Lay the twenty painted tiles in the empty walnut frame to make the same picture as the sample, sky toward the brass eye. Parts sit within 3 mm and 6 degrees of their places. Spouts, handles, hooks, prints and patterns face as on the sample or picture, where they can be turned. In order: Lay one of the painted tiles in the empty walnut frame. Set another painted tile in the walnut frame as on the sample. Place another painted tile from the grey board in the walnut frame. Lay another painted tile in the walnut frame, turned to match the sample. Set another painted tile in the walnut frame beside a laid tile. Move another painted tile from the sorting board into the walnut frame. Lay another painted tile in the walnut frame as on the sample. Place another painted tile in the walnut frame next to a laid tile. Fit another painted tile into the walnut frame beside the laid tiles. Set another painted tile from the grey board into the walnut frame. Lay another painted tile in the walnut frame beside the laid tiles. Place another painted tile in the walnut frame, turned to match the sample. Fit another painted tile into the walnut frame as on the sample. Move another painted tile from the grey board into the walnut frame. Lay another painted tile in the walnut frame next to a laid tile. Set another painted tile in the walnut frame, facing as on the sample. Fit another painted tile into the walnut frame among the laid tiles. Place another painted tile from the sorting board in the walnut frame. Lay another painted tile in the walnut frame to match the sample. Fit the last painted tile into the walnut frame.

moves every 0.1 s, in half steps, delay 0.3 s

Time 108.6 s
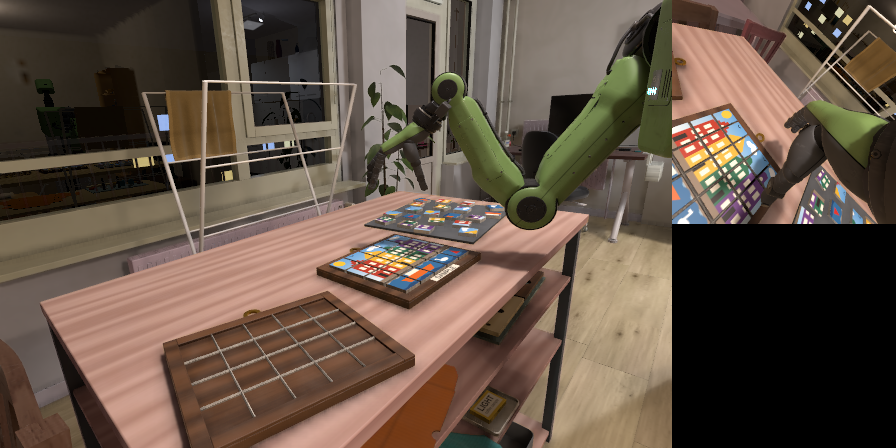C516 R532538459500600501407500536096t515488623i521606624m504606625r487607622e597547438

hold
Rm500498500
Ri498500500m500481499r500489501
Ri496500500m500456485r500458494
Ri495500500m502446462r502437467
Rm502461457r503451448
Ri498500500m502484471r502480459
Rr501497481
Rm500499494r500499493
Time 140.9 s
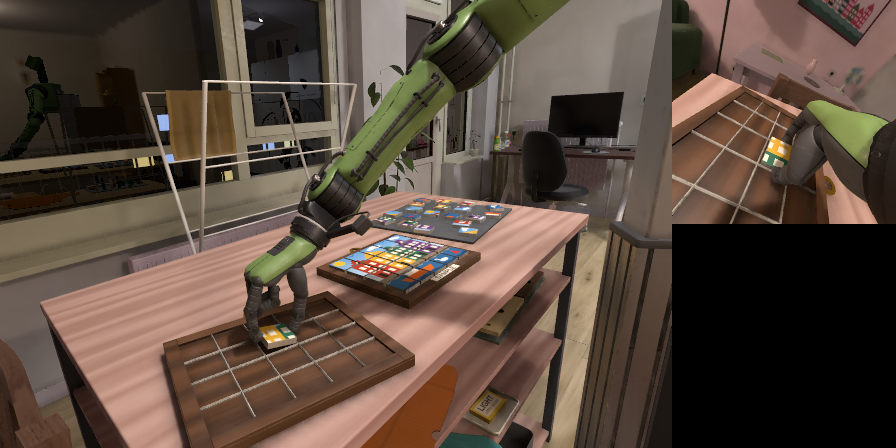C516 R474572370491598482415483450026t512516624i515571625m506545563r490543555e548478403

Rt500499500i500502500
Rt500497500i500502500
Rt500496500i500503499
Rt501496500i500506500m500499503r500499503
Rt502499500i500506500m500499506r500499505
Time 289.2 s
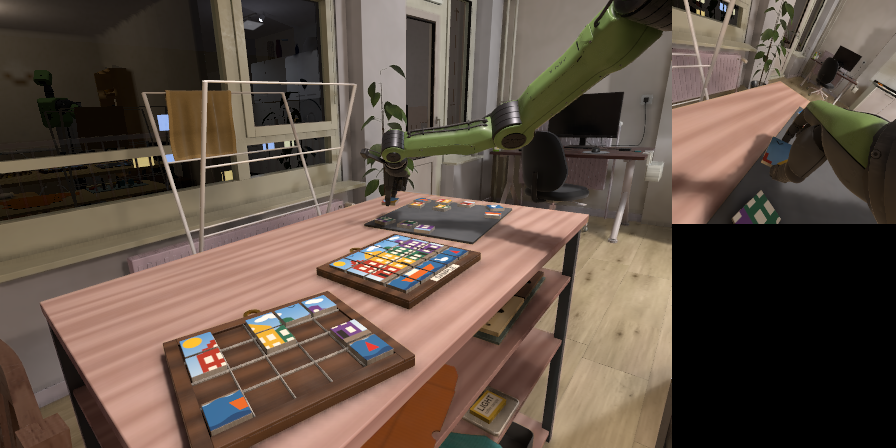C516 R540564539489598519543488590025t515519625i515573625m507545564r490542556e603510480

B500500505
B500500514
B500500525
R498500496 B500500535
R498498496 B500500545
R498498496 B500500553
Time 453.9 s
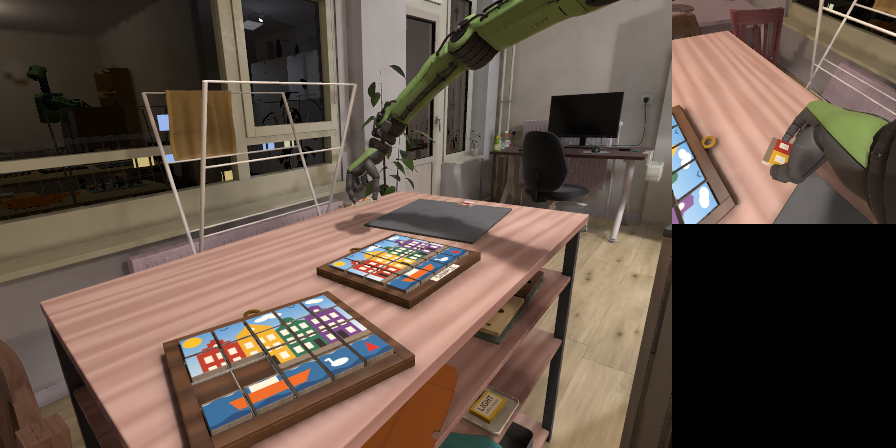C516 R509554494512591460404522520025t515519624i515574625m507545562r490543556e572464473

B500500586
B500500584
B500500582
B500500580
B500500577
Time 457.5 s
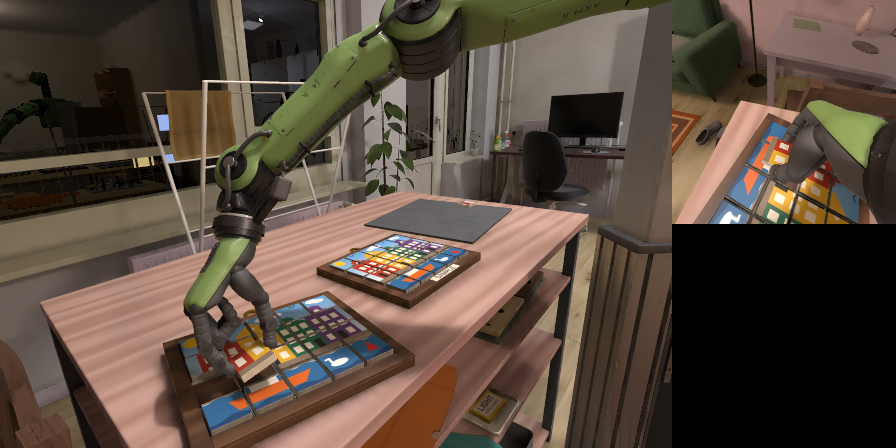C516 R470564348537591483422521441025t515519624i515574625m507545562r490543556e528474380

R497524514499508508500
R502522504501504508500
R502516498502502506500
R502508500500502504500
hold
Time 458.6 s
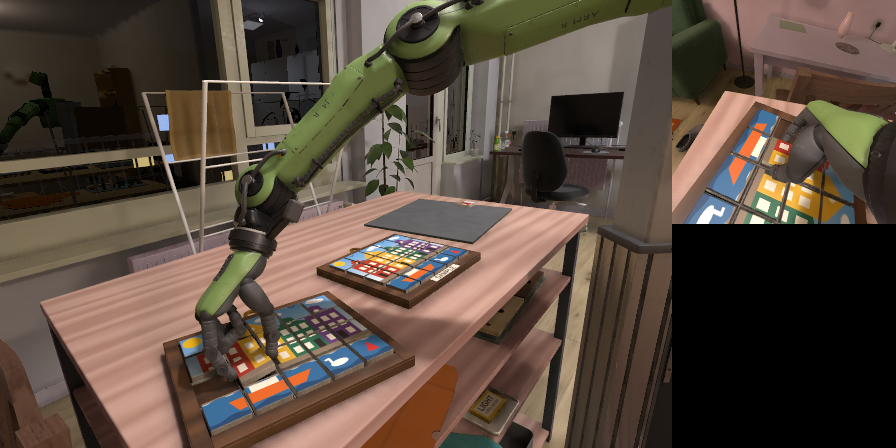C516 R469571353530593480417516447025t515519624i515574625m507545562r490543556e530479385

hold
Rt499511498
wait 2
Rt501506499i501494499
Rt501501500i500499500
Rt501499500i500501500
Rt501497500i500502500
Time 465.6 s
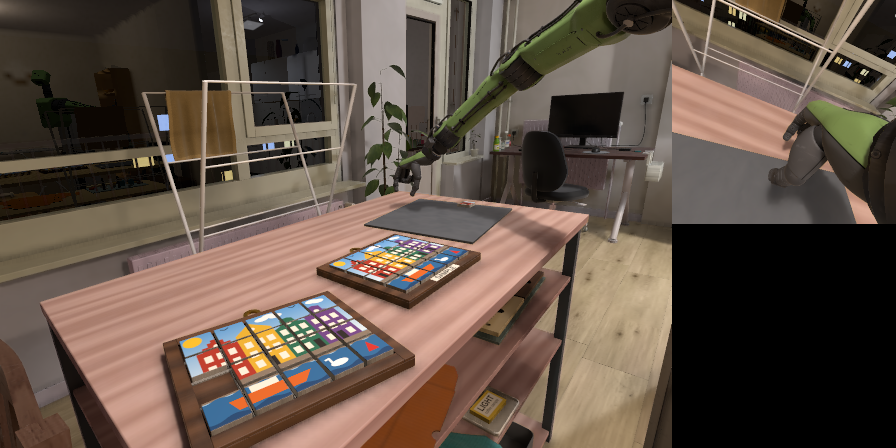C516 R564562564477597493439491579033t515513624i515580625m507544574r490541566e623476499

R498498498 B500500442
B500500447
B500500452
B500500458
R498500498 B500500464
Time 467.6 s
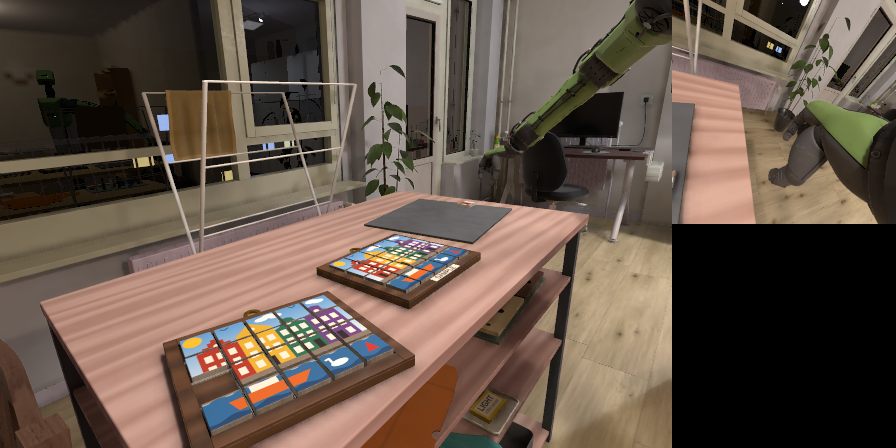C516 R630561589479595522483474595033t515513624i515580625m507544574r490541566e668478502

R453498491517534491500
R455498483509538489500
R458496475501538490500
R462496469495538490500
R467498466489536489500
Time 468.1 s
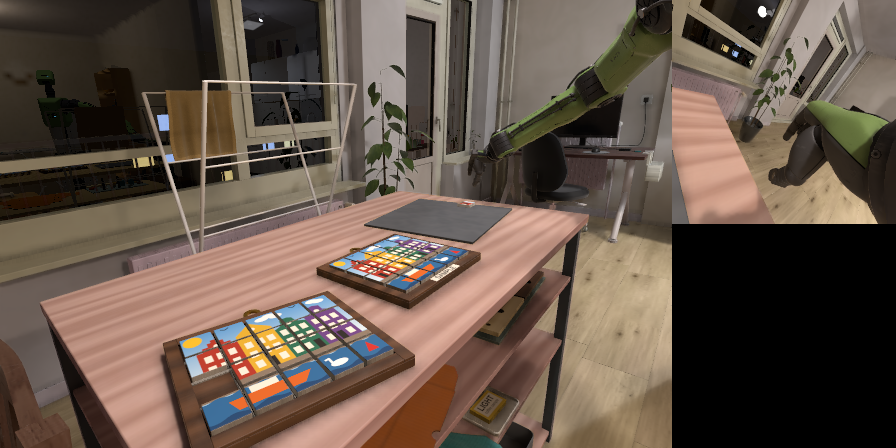C516 R619560590496590543508458590033t515513624i515580625m507544574r490541566e663492498

R471500466483536489500
R477504466479534492500
R479504463477532494500
R483506463476530496500
R487506463474530496500
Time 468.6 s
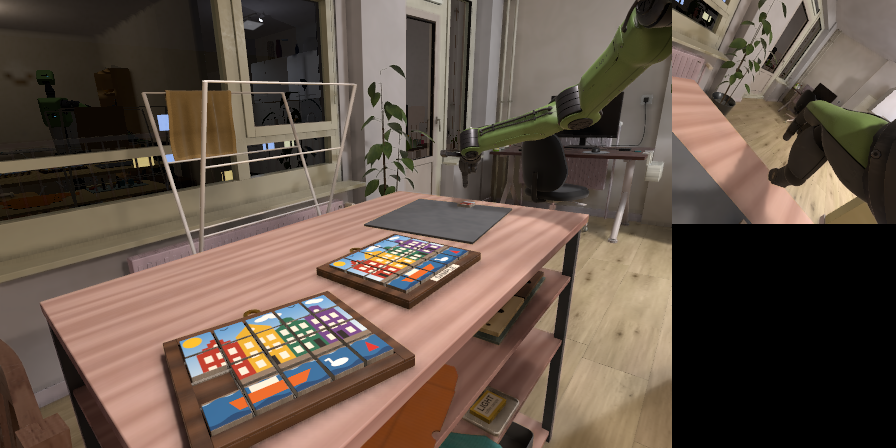C516 R611560580517594530534466588033t515513624i515580625m507544574r490541566e647503494

R489508461472530496500
R489510459472528498500
R491510457472526498500
R491508457474524498500
R491506465480518499500
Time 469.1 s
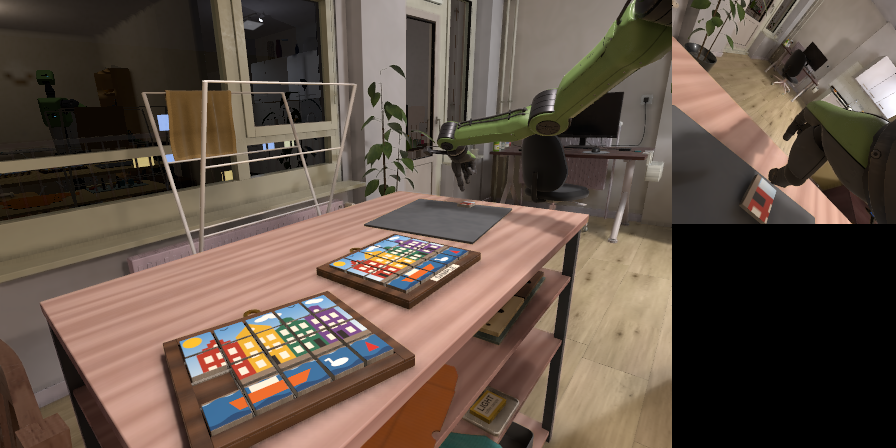C516 R608563569524597500557486581033t515513624i515580625m507544574r490541566e630503493

R494504476488510499500
R499502488494504498500
R500500496498502500500
hold
R500500500
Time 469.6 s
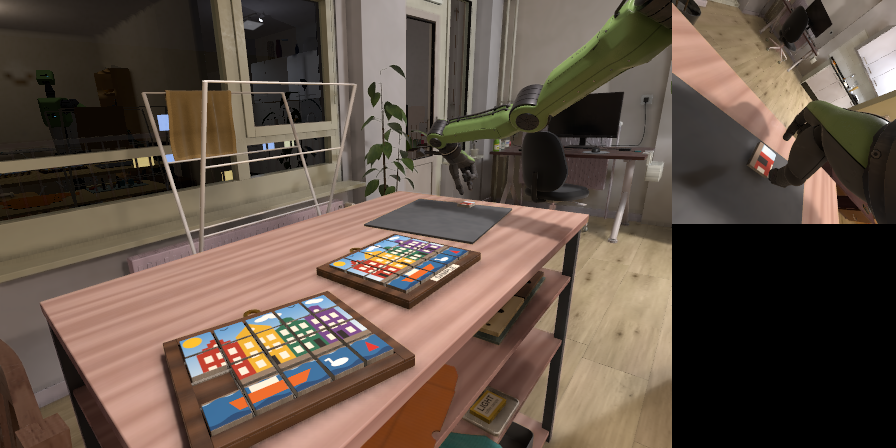C516 R606564560524595482567497574033t515513624i515580625m507544574r490541566e621501492

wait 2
R502504500
R502510500500498500500
R500522500500498502500
R500532500500496504500
R500536500500496506500
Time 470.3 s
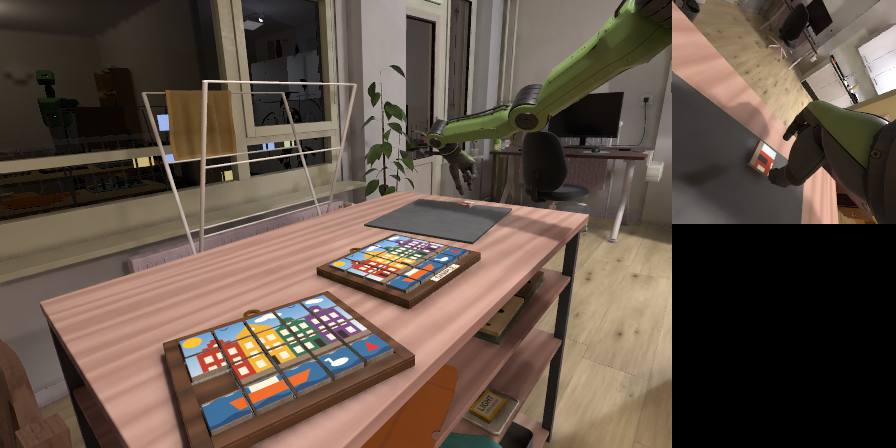C516 R606565561524595482568498574033t515513624i515580625m507544574r490541566e621501492

R500536500502498506500
R500528500
R500518498502498502500
hold
R500502500
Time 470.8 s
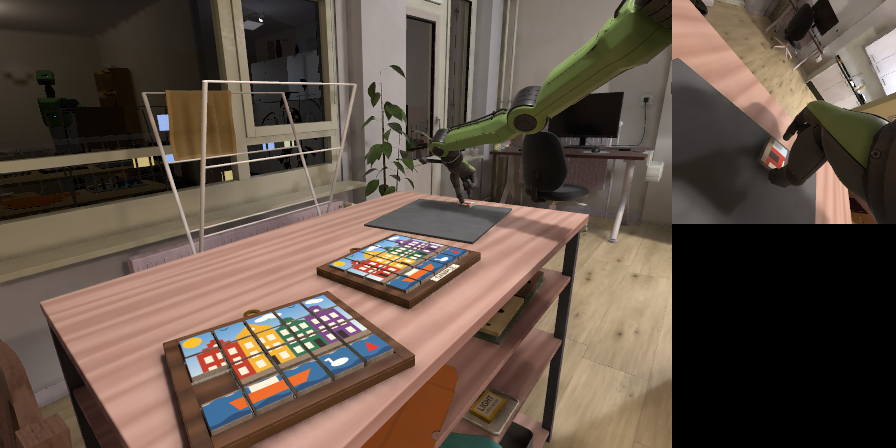C516 R606573561520596483566500575033t515513624i515580625m507544574r490541566e619502491

hold
Rt500508500i500492500
Rt500502500i500498500
Rt500507500i500494500m500500499r500500499
Rt500510499i501490499m500500497r500500497
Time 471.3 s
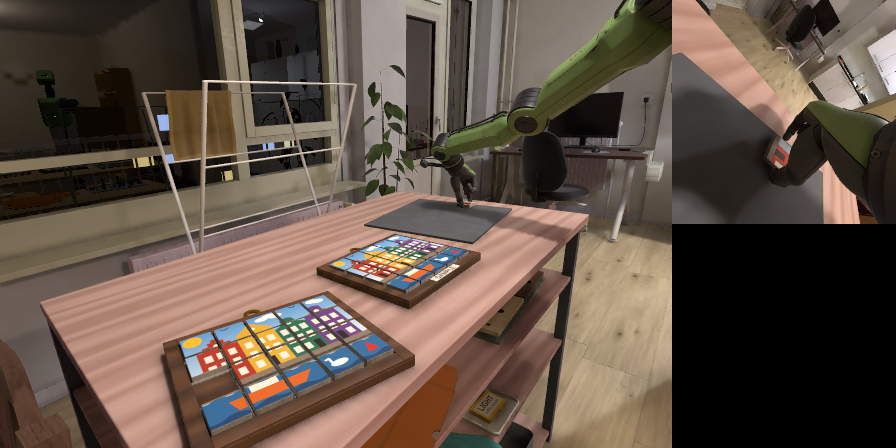C516 R606575561520597484565500576031t515515624i515578625m507544574r490541566e619503490

Rt500512498i501489498
Rt501512498i502488498m500500497r500500497
Rt501512498i501488498m500500497r500500497
Rm500500497
Rm500500497r500500497
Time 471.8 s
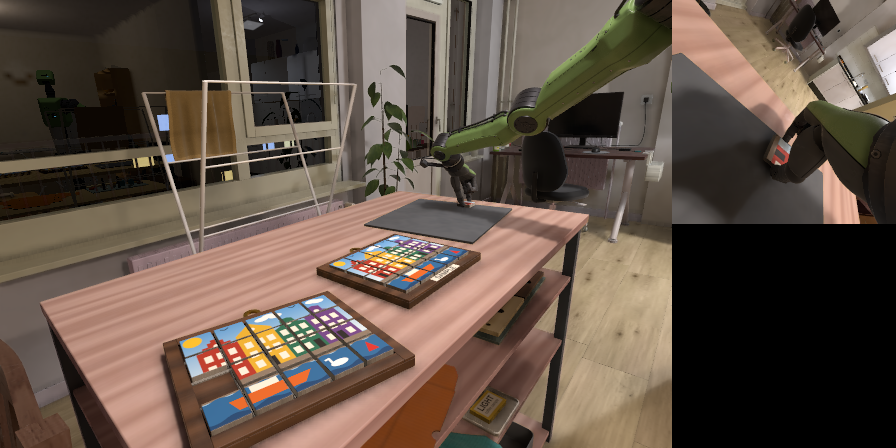C516 R606575561520597484565500576025t515519624i515574625m507544571r490541563e619503490

R500494500
R498486500498502498500m500500497r500501497
R496472500498502496500
R492458499498500494500m500500497r500501498
R480458497496492496500
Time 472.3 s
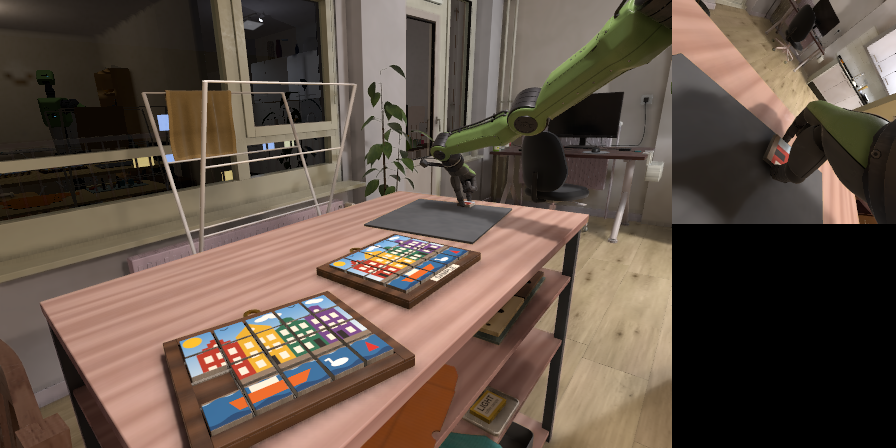C516 R606574561520596483565500576025t515519624i515574625m507544566r490541558e619502491

R463468493494482498500
R445480488492474503500m500501499r500501499
R435486485490468505500
R429488483490464505500
R426490479492462505500
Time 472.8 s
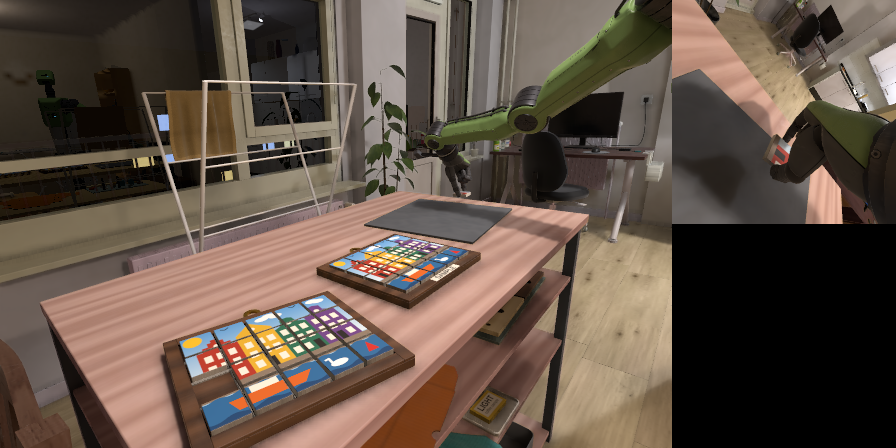C516 R597565559524595481554503584025t515519624i515574625m507544563r490543556e619502491

R426490475492462505500
R426490473492464505500
R426490471492464505500
R428492471494462504500
R428494469494462504500
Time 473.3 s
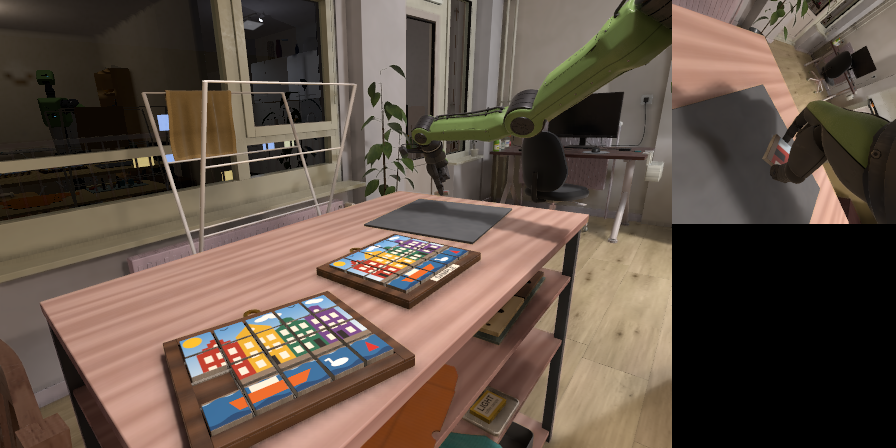C516 R580562554526595482526511596025t515519624i515574625m507545563r490543556e615504488

R429494467494462504500
R427494465494462504500
R429496463496462504500
R429496461496464504500
R431498461496464504500
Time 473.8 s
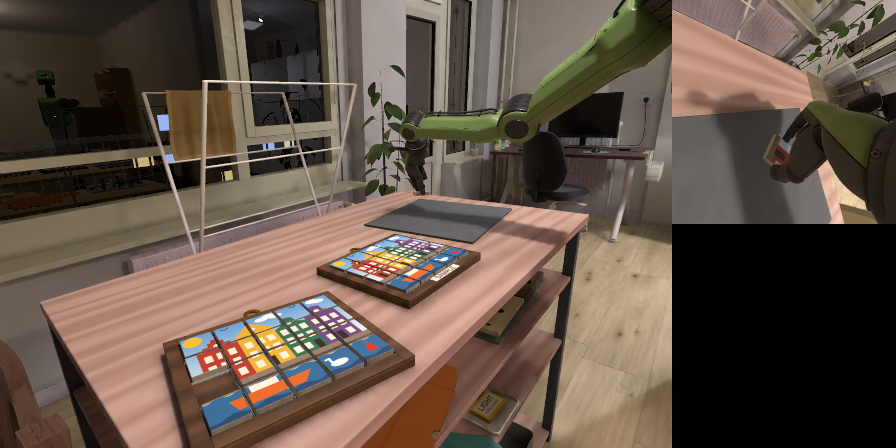C516 R559560544529595488487517598025t515519624i515574625m507545563r490543556e609506483

R431498461498462504500
R431500459498462504500
R431502457500462504500
R431502457500462504500
R432504455500462504500
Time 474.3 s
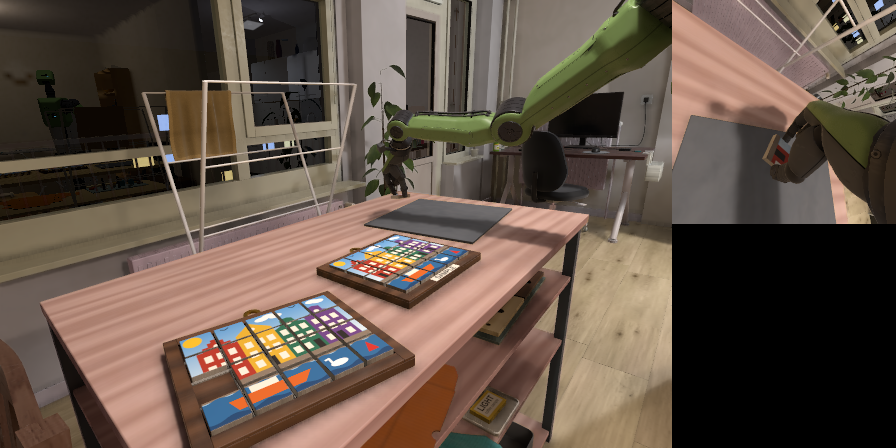C516 R543560535529596495458518589025t515519624i515574625m507545563r490543556e603508477

R432504453502462504500
R434506451502462504500
R434506449504462504500
R434508447504462504500
R436508445504462504500
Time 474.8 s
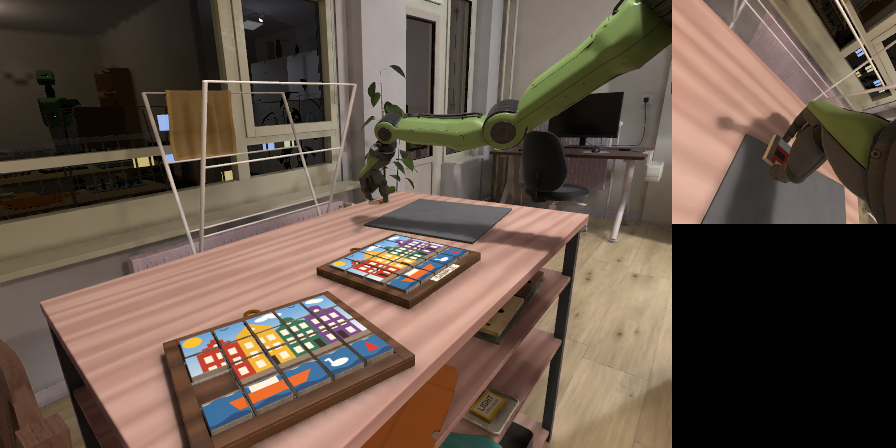C516 R525561524526596506429515569025t515519624i515574625m507545563r490543556e595508470

R440508444506464504500
R442506444506466504500
R452506451504472502500
R467506464504480502500
R480504479502488502500
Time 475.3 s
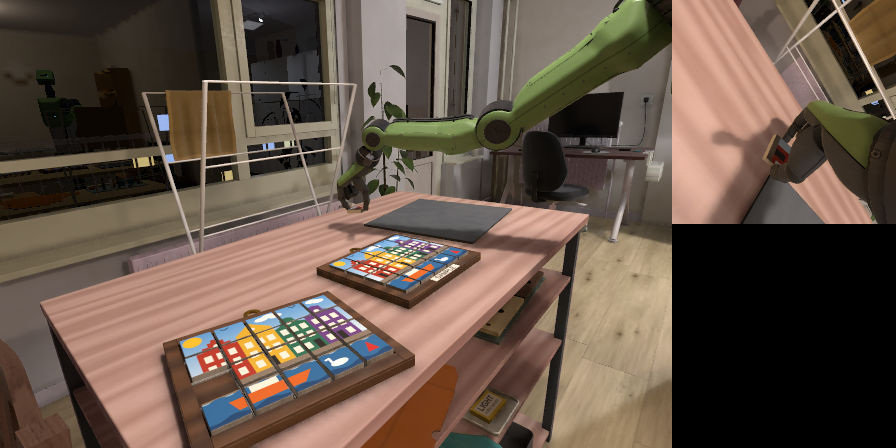C516 R508563510519596519410510542025t515519624i515574625m507545563r490543556e588508462

hold
hold
hold
hold
B500500505
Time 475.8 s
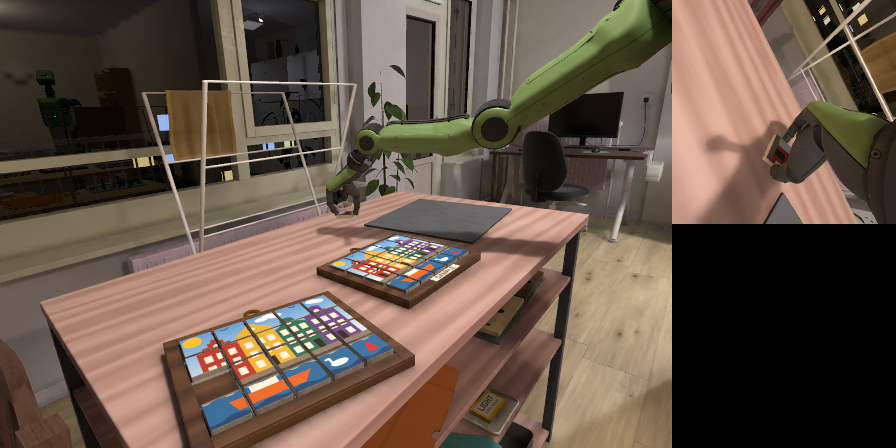C516 R503564505517596522406509533025t515519624i515574625m507545563r490543556e585507459

B500500515
B500500527
R498498496 B500500538
B500500548
B500500556
B500500563
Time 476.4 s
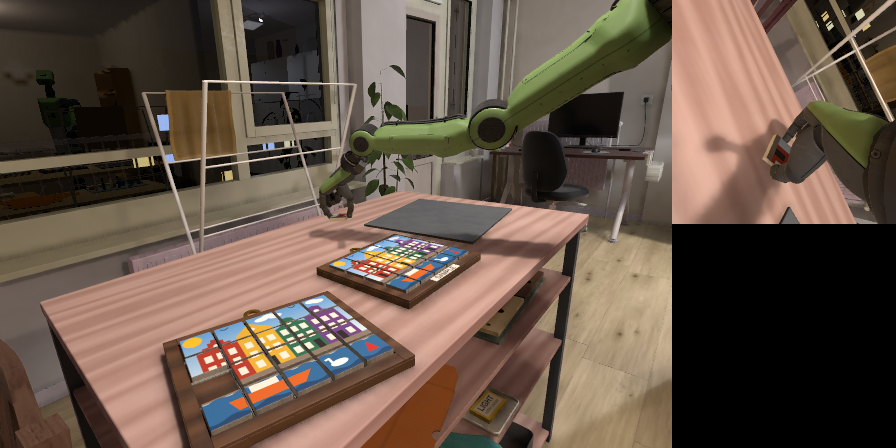C516 R495564495515596523404509526025t515519624i515574625m507545563r490543556e580507455

R500500498 B500500570
B500500575
B500500579
B500500581
B500500582
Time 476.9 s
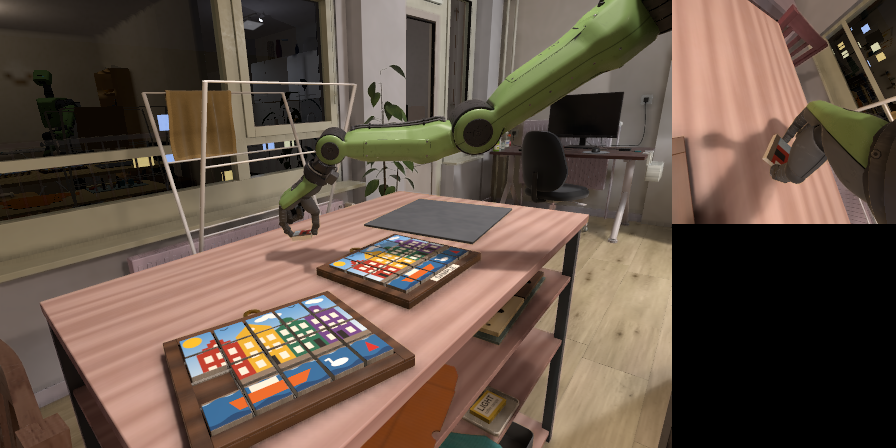C516 R472564453509596526400509503025t515519624i515574625m507545563r490543556e564507435

B500500581
B500500578
B500500574
B500500568
B500500561
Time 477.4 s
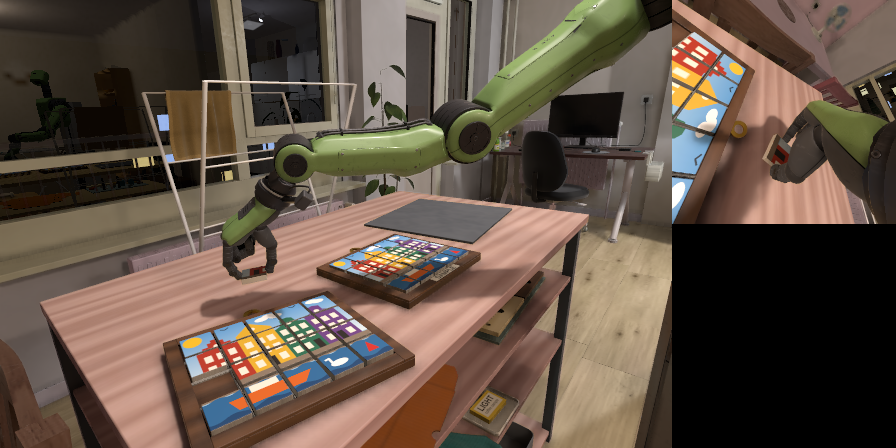C516 R457564397501596527404509473025t515519624i515574625m507545563r490543556e551507406

B500500553
B500500544
R500498502 B500500535
B500500524
R500500502 B500500513
